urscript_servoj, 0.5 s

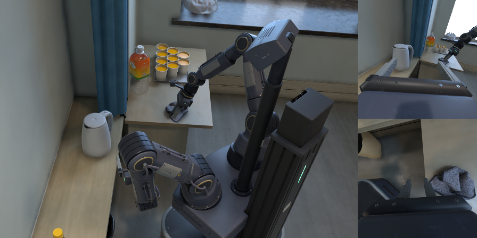R joints 14 44 9 102 -7 23 132, 514 -164 87, 20 36 -91, 70 -70 -13, 33. L joints 71 26 0 145 81 78 -6, 320 267 239, 88 -48 -7, -48 -88 4, 110. Torso joints 171. Camera -473 954 1403, 48 -56 -67, -71 -70 9
servoj([0.2417, 0.7739, 0.1527, 1.7722, -0.1190, 0.4066, 2.3101]) # right
rq_move(178) # right
servoj([1.2393, 0.4462, 0.0046, 2.5359, 1.4176, 1.3586, -0.1126]) # left
rq_move(0) # left
set_torso([0.171])

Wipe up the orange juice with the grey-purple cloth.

servoj([0.4191, 0.7167, 0.2845, 1.7773, -0.4183, 0.4486, 2.3998]) # right
servoj([1.2391, 0.4448, 0.0048, 2.5365, 1.4186, 1.3583, -0.1119]) # left
